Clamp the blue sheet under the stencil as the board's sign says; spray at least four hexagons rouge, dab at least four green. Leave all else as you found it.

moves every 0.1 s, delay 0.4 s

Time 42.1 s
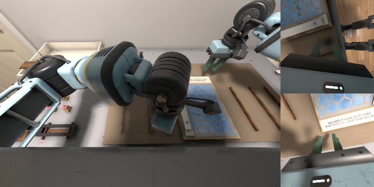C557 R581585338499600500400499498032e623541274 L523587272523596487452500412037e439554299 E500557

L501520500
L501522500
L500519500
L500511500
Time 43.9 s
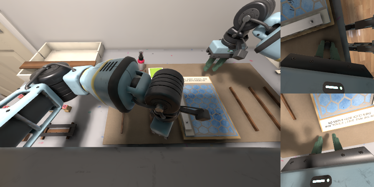C557 R581585337499600500400499498032e623541274 L524594273523597488452501412019e440557298 E500557

L527498504
L517504502
L508505501
hold
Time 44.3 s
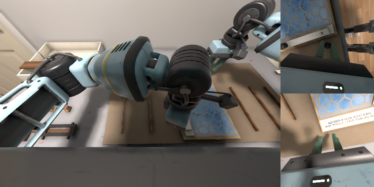C557 R581585338499600500400499498032e623541274 L535584276523597488452500413019e452550298 E500557

hold
L500500500
L500501500
L498505500
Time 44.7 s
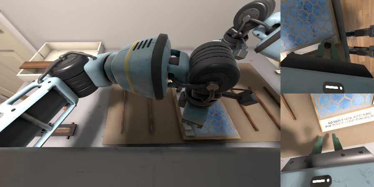C557 R581585338499600500400499498032e623541274 L542585277523597488452501412019e456550297 E500557

L497509501
L497511501
L499512500499500501500
L500513500
L500513500500500500500
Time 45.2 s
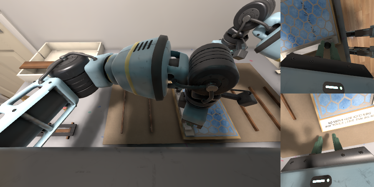C557 R581585338499600500400499498032e623541274 L542587277523597488452501412019e455552297 E500557

L501512500
hold
hold
L501505500
